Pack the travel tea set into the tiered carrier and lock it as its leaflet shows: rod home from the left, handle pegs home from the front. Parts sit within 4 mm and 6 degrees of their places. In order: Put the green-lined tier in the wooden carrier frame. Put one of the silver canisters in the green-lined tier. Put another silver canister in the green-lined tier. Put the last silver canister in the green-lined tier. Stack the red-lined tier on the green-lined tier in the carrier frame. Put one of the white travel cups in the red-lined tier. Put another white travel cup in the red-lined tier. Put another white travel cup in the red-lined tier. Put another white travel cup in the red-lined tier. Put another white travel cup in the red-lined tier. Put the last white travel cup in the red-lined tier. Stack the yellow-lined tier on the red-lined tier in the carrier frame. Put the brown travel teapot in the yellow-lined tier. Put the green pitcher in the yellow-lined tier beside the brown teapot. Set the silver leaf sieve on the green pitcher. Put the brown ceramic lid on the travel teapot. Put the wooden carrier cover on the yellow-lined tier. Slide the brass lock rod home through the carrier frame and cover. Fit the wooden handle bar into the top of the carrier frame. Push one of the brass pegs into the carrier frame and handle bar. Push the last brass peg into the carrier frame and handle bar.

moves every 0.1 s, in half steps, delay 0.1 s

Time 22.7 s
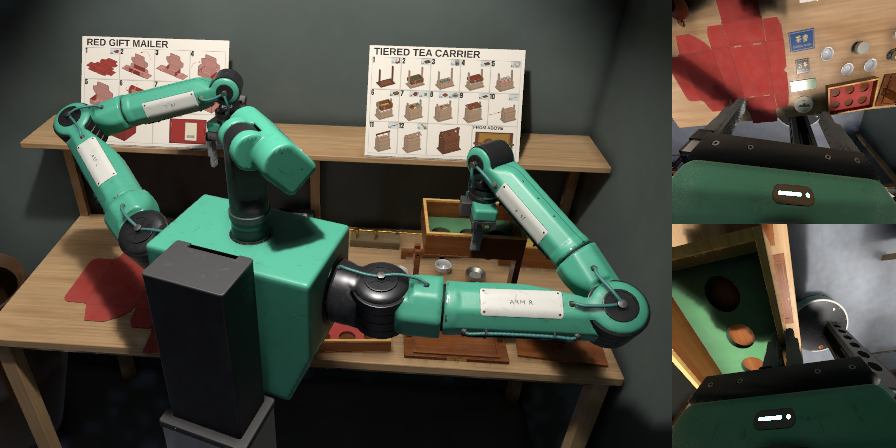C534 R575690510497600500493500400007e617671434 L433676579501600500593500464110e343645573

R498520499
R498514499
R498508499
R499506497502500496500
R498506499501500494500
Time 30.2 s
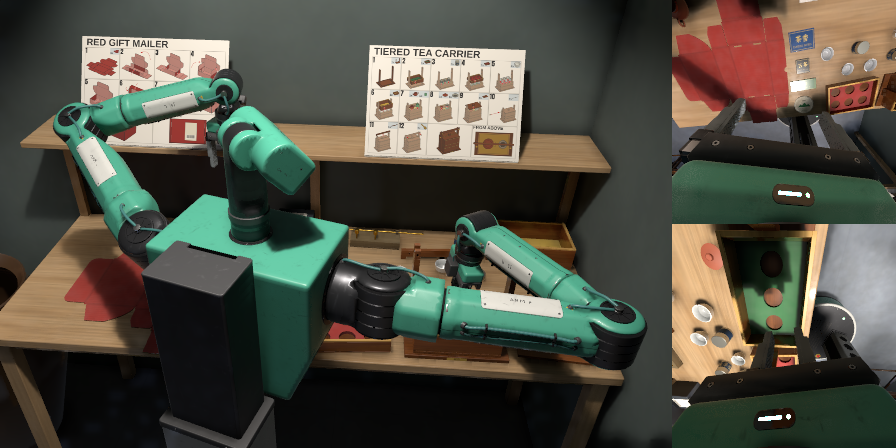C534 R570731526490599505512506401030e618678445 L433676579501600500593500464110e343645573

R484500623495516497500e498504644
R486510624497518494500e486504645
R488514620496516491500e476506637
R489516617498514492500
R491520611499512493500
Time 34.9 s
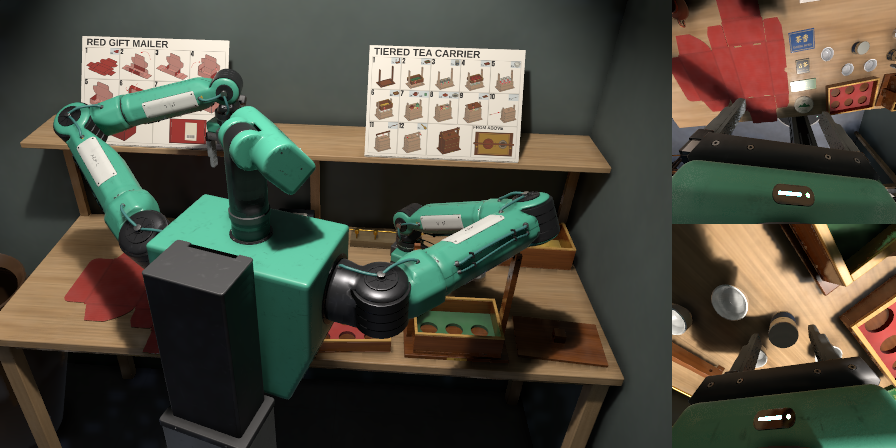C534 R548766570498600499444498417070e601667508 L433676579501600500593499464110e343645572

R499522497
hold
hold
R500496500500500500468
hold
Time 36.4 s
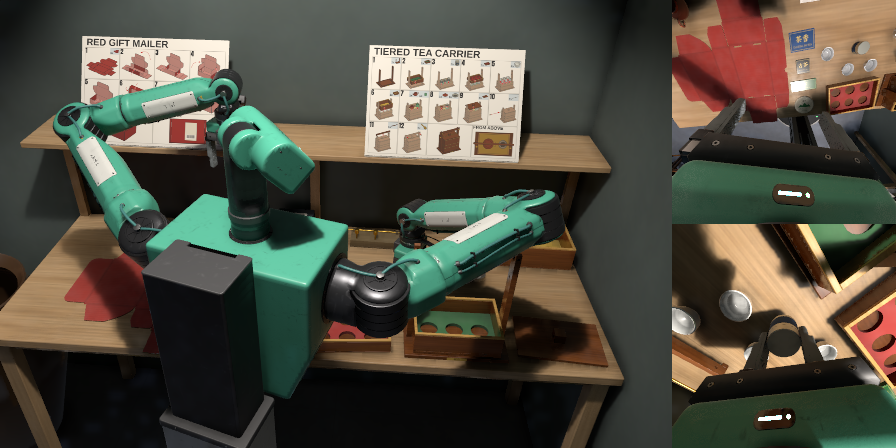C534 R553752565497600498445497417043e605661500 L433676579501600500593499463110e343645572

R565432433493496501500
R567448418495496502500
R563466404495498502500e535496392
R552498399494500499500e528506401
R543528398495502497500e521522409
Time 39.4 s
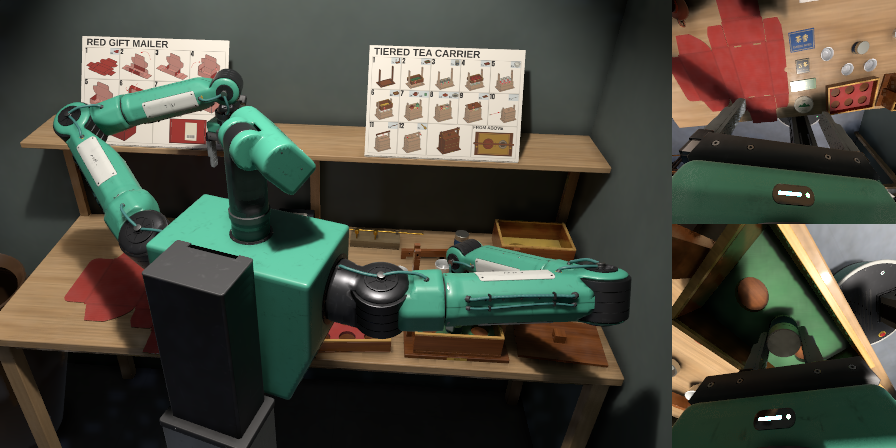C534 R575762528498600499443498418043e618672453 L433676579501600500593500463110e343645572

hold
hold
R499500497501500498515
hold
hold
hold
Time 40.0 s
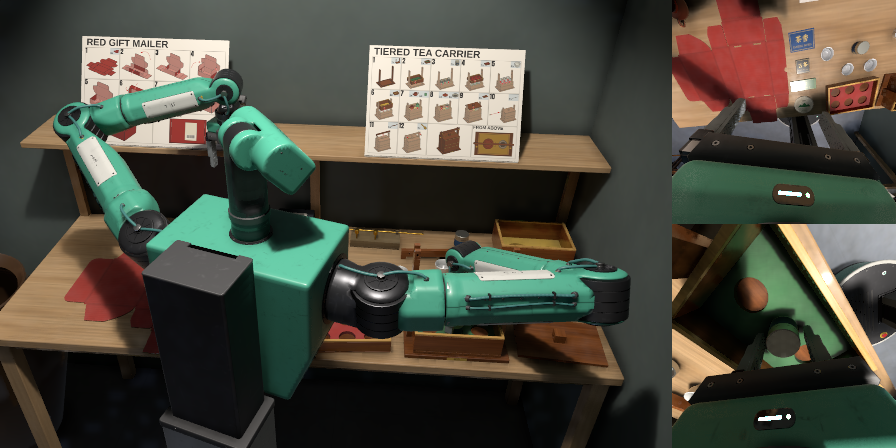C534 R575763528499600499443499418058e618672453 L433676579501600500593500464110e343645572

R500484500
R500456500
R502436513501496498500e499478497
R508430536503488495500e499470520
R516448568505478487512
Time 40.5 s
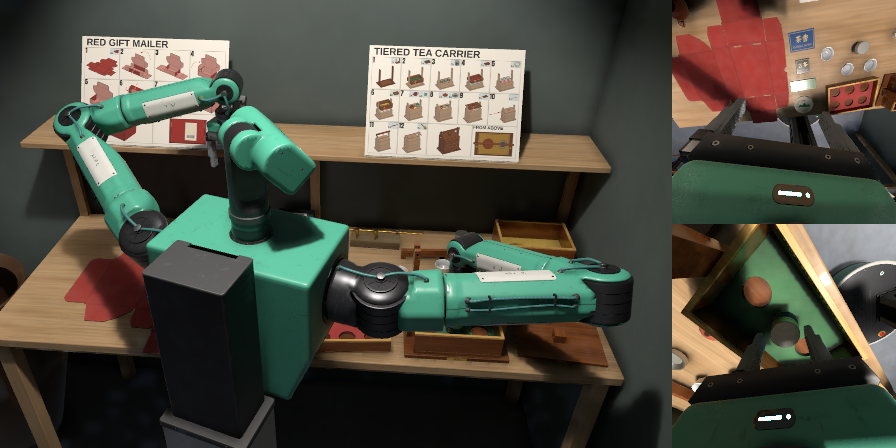C534 R576753530500600500445500417058e618668453 L433676579501600500593500464110e343645572

R526476600508470481500
R529498615510464478500
R530502623511458476500e482484601
R530504623511458474500e478484595
R530502625514458474500e475490589
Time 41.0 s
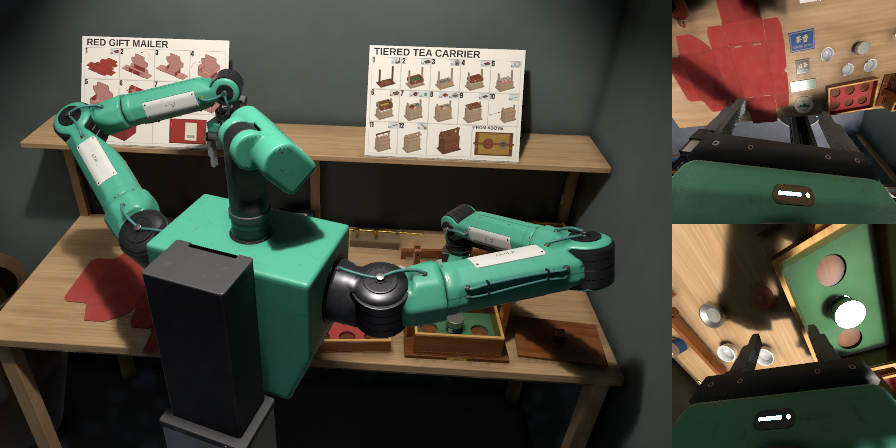C534 R584749558516598510475514404070e614664477 L433676579501600500593500463110e343645572

R530502625514456474500
R530502625513456475500
R529502624513456475500
R528502622513458475500e467508573
R529502624514458474500e464508571
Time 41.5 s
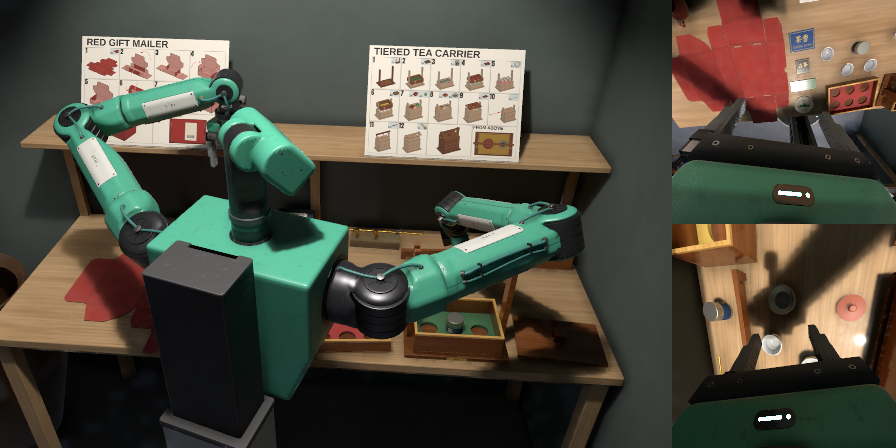C534 R593751596530590533522527406070e606664498 L433676579501600500593500463110e343645572

R528502626514458474500
R526502621511458474500
R524502615512460477500
R521502600510466481500
R517500575508476486500
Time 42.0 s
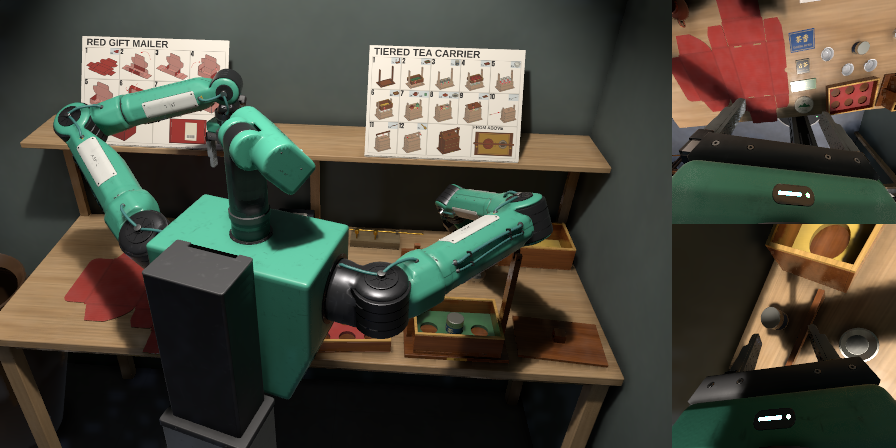C534 R600752628532579553559527424070e596670515 L433676579501600500593500463110e343645572

R510498544506484492500
R505498516505492496500
R502498501
hold
hold
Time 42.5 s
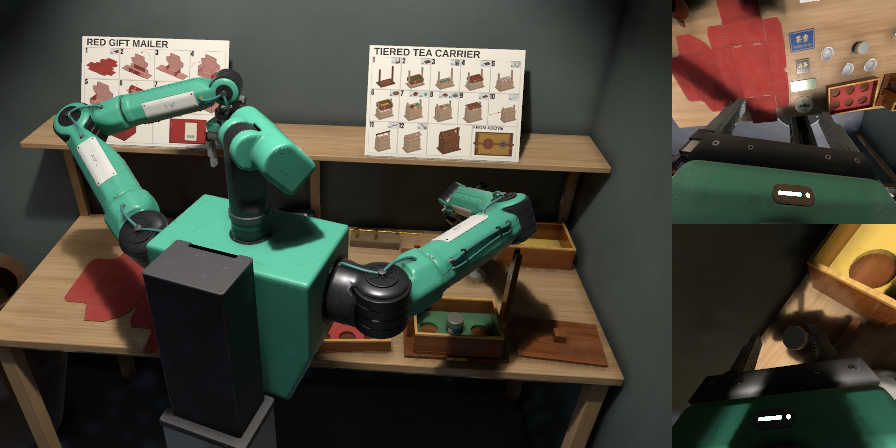C534 R601752634531576557566526429070e594672518 L433676579501600500593499464110e343645572

hold
hold
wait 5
R502510496492500502500
R504522497483500502500
R505528498480500503500
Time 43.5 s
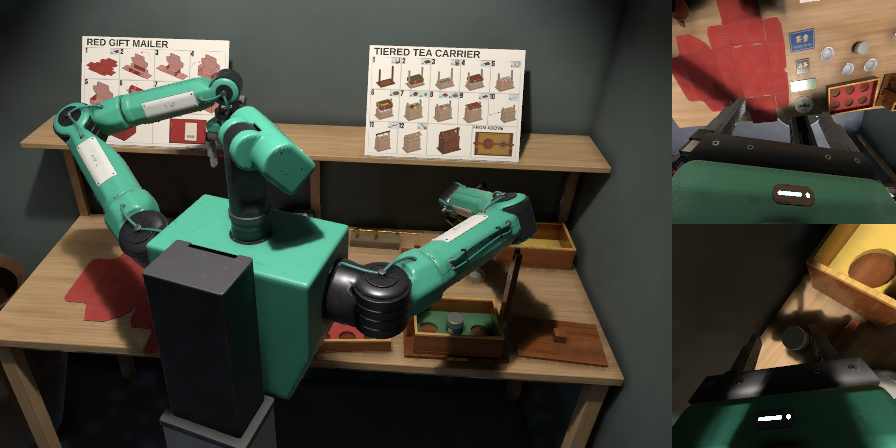C534 R601755634530579552566522428070e592674520 L433676579501600500593500464110e343645572

R504526497480502503500
R502524496480502503500
R502524496480500503500
R502522496483500502500
R499522497484500500500
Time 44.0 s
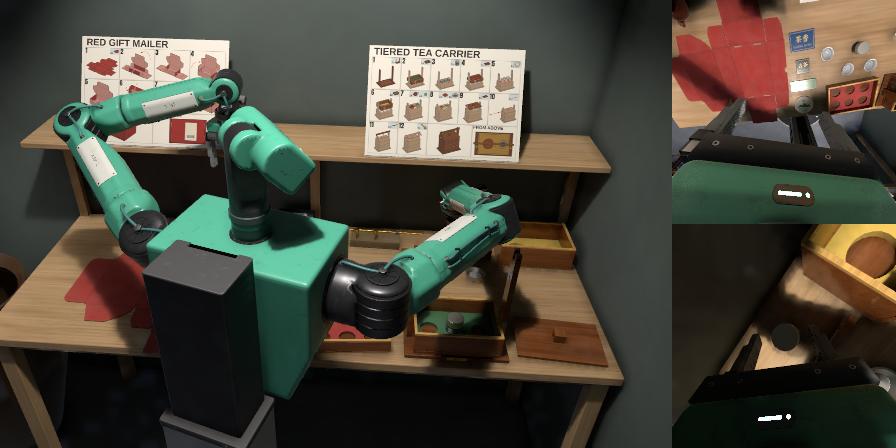C534 R602762634528588537565511425070e586679526 L433676579501600500593500463110e343645572

R499522497484500500500
R499520497484500500500
R500520496486500501500
R499516497487500502500
R500510496
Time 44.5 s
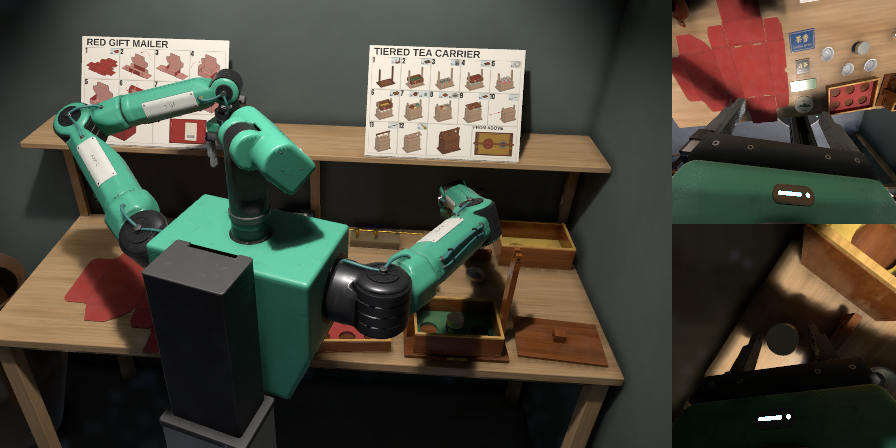C534 R602767634527593526565502424070e577686532 L433676579501600500593500464110e343645572

R499502497498502499500
R500498496
R499498497500500500468
hold
hold
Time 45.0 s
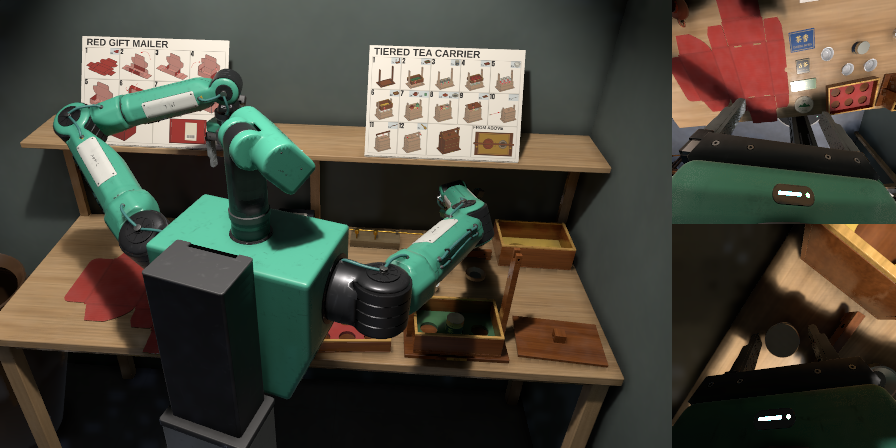C534 R602768634527593523565500424046e576687533 L433676579501600500593499463110e343645572

hold
hold
hold
R500466491501500498492
R500438484504500497500
R501432464511500497500
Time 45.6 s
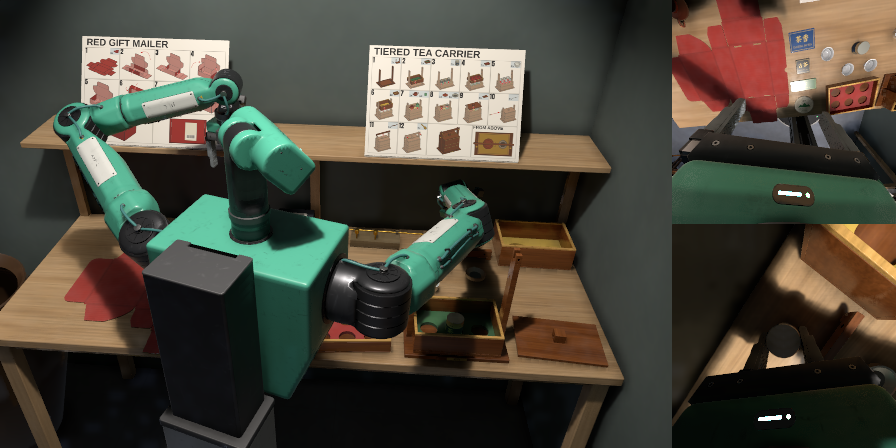C534 R602762633528593524565500424043e580681531 L433676579501600500593499463110e343645572

R499448443519500494500e573430437
R500452428522502493500
R496454405521506495500
R493458385517514498500
R488462374504526505500
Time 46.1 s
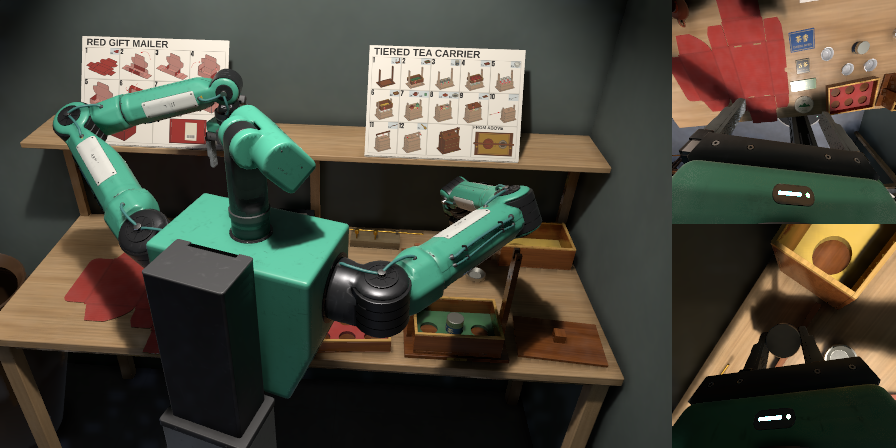C534 R602751614534586538562510422043e600663508 L433676579501600500593499464110e343645572

R484468369492538511500
R481476367486542513500e534492432
R477480365484542512500e532502431
R478484363487538511500e529500429
R481486367491536509500e525496427
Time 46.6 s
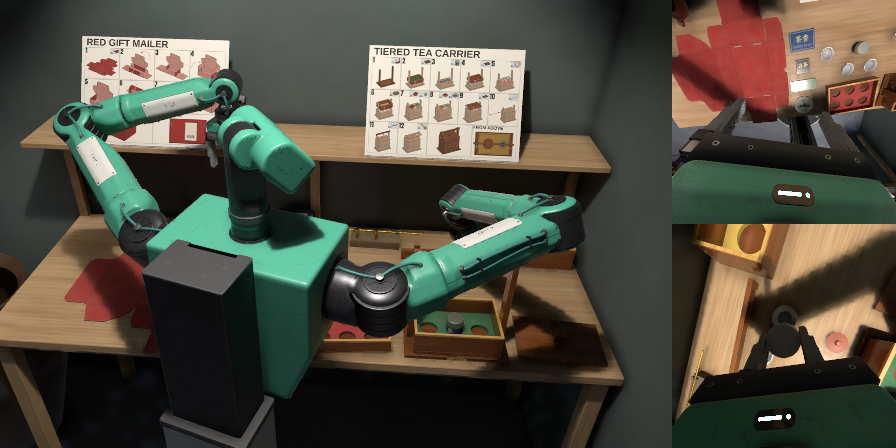C534 R596744576535592518529507405043e611659487 L433676579501600500593499464110e343645572

R482490363494538506500e525498420
R484492364494540506500
R491500364491546509500
R497514367489546508500
R502546386489530503500e514544432
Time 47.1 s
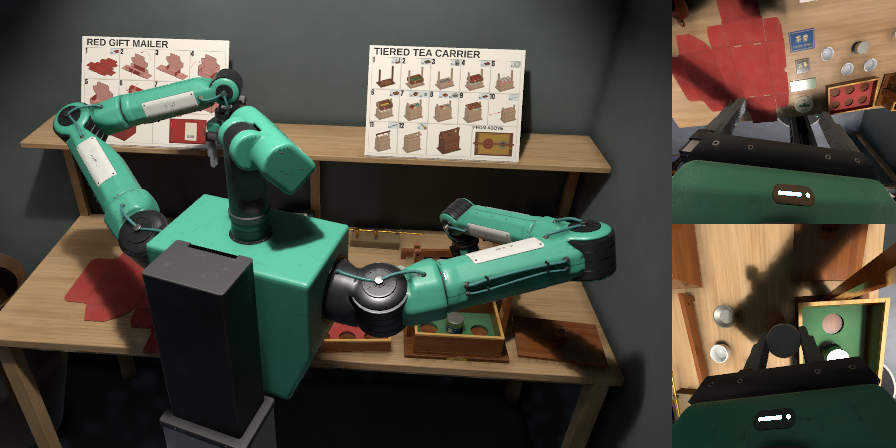C534 R592743544533594501495503400043e617662463 L433676579501600500593499464110e343645572

R505570410490510497500
R505570439494496494500
R502550467498490495500e504536480
R500526484
R499508493501498498500
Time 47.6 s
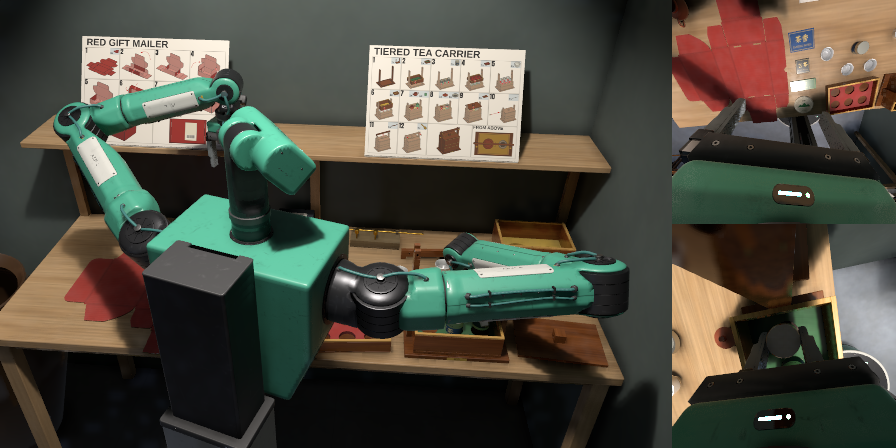C534 R594758526536593495491498400043e618672455 L433676579501600500593500464110e343645572

hold
hold
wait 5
R498498499
R497498501
hold
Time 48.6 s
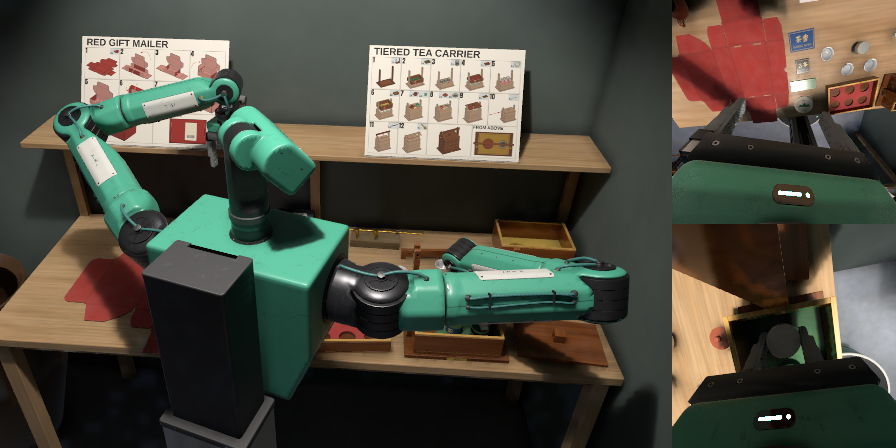C534 R593758526536593496492499400043e618672455 L433676579501600500593500464110e343645572

hold
hold
R499500497
R498504499
R497506501
R497508501499500502500
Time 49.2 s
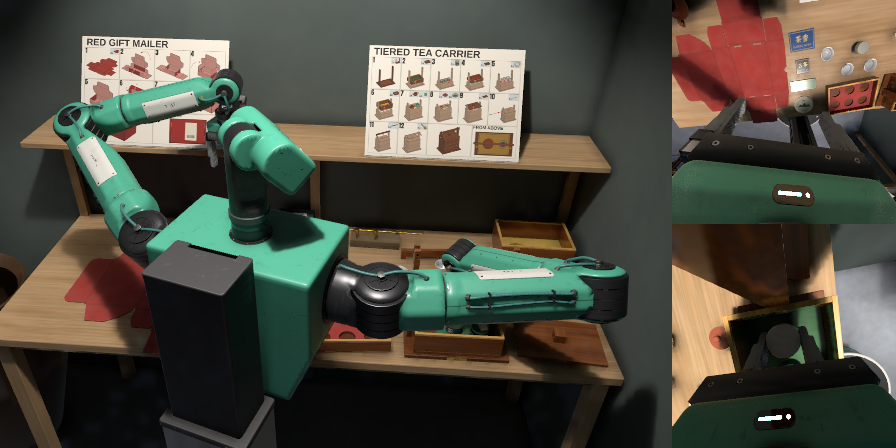C534 R593759526536593496492499400043e618672456 L433676579501600500593500464110e343645572

R498508499
R499506497
R499506497
R498508499
R498508499
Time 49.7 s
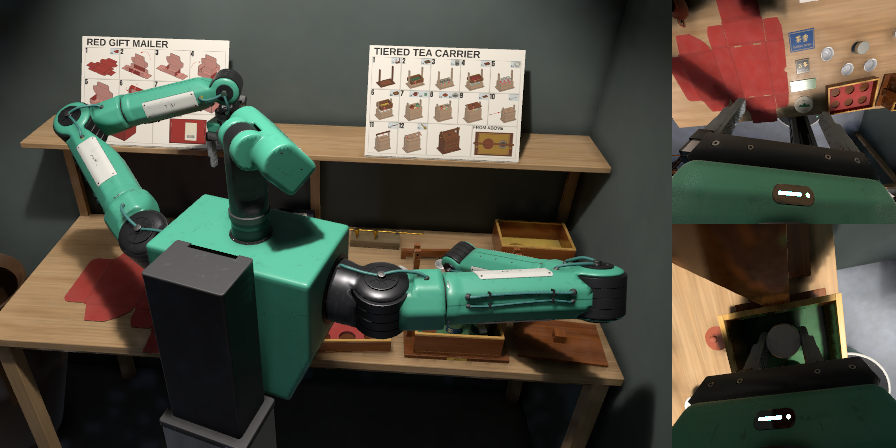C534 R593762526535593495491498400043e618673457 L433676579501600500593500463110e343645572

R498508499
hold
R498500499
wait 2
R498500499500500500515
hold
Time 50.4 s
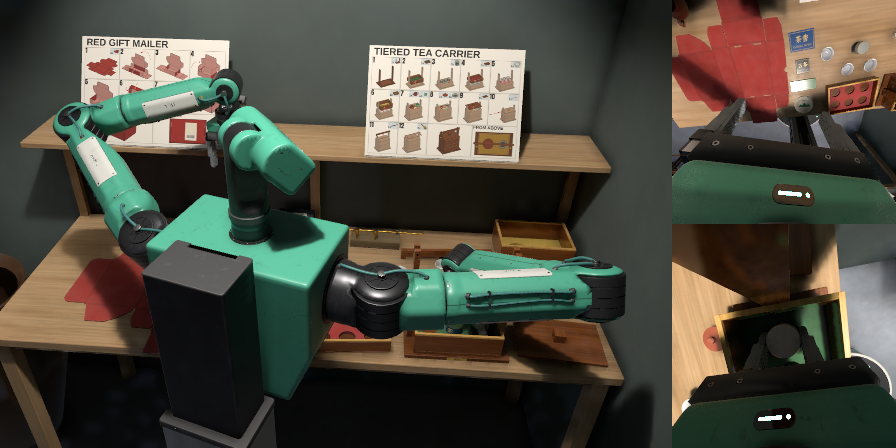C534 R593763526535593495491498400043e618673457 L433676579501600500593500463110e343645572

hold
hold
R499492497
R499470497
R500446500
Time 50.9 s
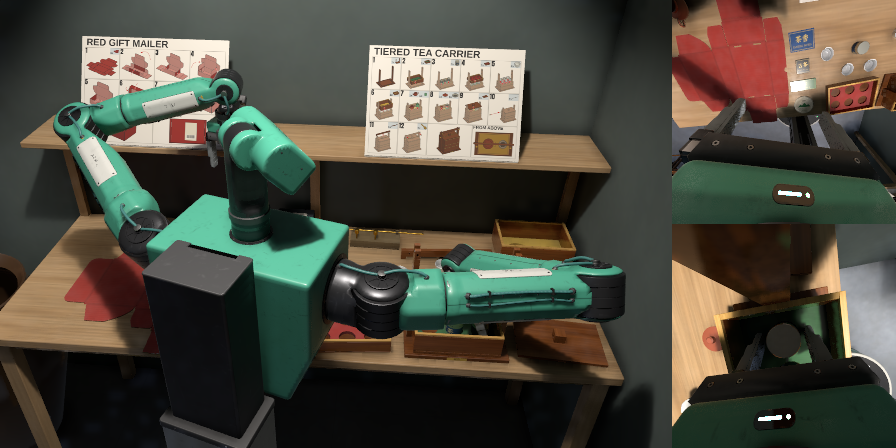C534 R593761526535593495492498400058e618673456 L433676579501600500593500464110e343645572

R500430504502502501500
R498428517502504505500
R496442554501510514500
R492458591503518524500e494474570
R487468609505522528500e491478584
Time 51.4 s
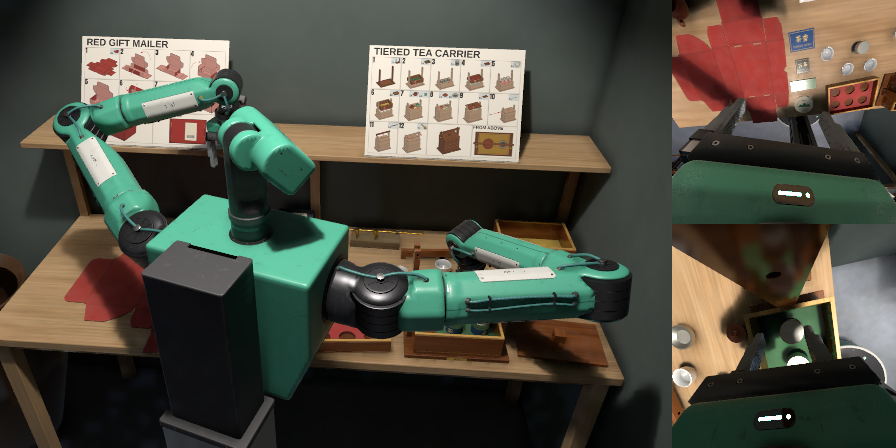C534 R593746535528596495486499401058e618668460 L433676579501600500593500464110e343645572

R487468609506522526500e489486580
R485468603509520525500e487488570
R486468594510518524500
R489474576508514518500
R493484551507510513500
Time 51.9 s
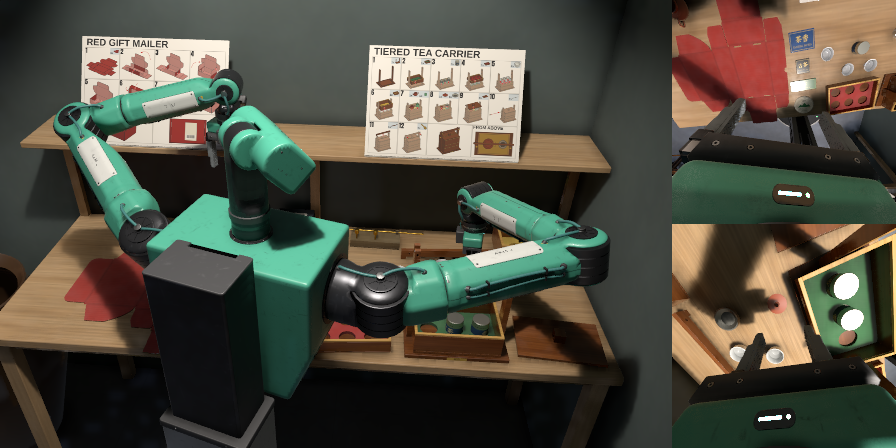C534 R589737564502600498467499406058e614665478 L433676579501600500593500463110e343645572

R498492524
R500496504502502501500
R499498497
hold
hold
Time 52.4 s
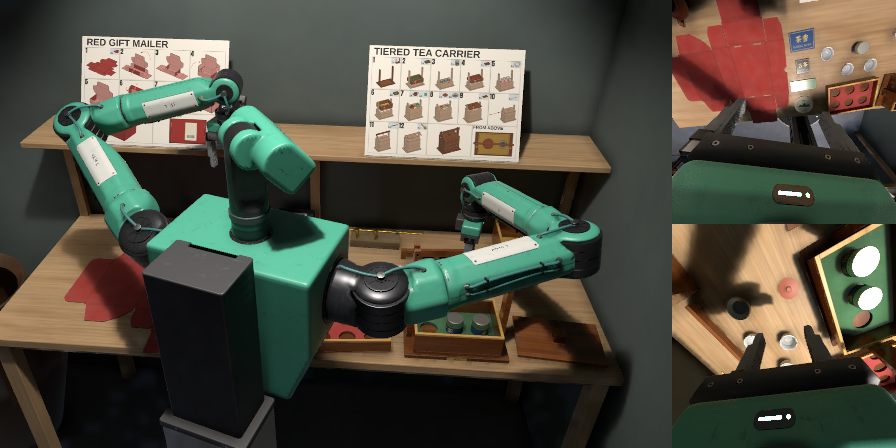C534 R589736568500600500464500407058e614665480 L433676579501600500593500463110e343645572

R498494499 L498494499
R499486497e498486504 L499484497e503490504
R499476497e498474504 L499476497e503478504
R499466497e500466504 L499468497e501468503
R498460499e500464504 L497462496e501462503
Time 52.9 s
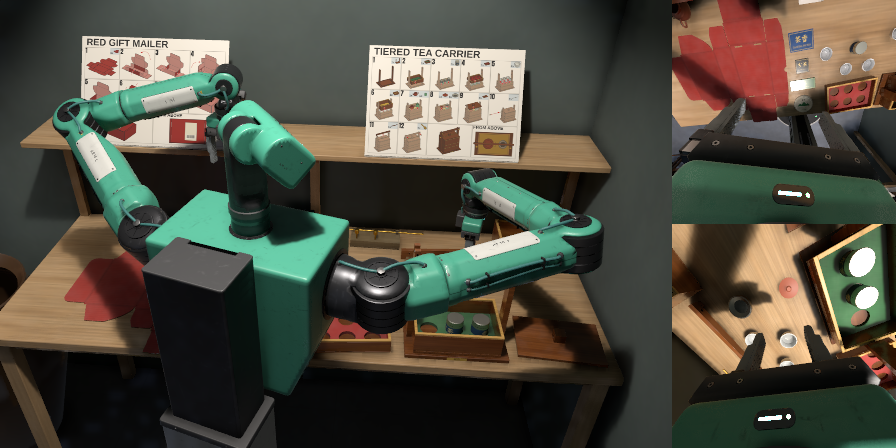C534 R589731568500600500464500407058e614660480 L433670579501600500593499463110e343641572

R498452499e500456504 L499452497e504456502
R499446497e498454504 L498446499e504456502
R499448497e498458504 L498448499e504458502
R498452499e498462504 L499456497e504460502
R498462499e500464504 L499462497e504464502
